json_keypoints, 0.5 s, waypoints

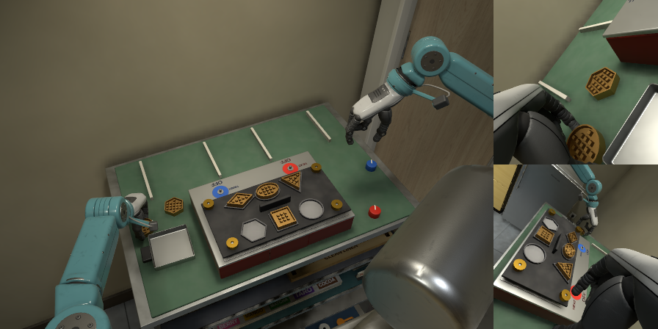R 540 -172 1046, -1 0 -100, 26 97 0, 29, tips 15 16 124, 15 77 126, 6 43 74. L 656 366 847, 0 0 -100, -94 34 1, 31, tips 15 -14 124, 15 -76 125, 7 -44 72. Base. Camera 14 309 1683, 64 -23 -73, -37 -93 -3
{"right": {"points": [540.4, -172.1, 1166.2, 533.3, -196.0, 1046.3, 546.1, -148.8, 1046.1], "thumb": [15.3, 16.3, 124.3], "index": [15.2, 77.2, 125.6], "middle": [6.1, 43.3, 73.8]}, "left": {"points": [656.3, 365.7, 966.9, 631.8, 374.7, 847.1, 679.7, 357.3, 846.8], "thumb": [15.1, -14.0, 124.4], "index": [15.3, -76.4, 125.4], "middle": [6.5, -43.6, 71.8]}, "base": [0.0, 0.0, 0.000]}

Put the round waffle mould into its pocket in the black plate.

{"right": {"points": [540.4, -171.9, 1166.3, 533.3, -195.8, 1046.4, 546.1, -148.7, 1046.2], "thumb": [15.5, 16.4, 124.4], "middle": [6.1, 43.4, 73.5]}, "left": {"points": [654.5, 361.2, 1048.1, 637.2, 367.6, 928.2, 671.0, 355.4, 928.0], "thumb": [15.1, -26.0, 123.4], "index": [15.9, -65.3, 123.5], "middle": [6.6, -43.6, 66.3]}}
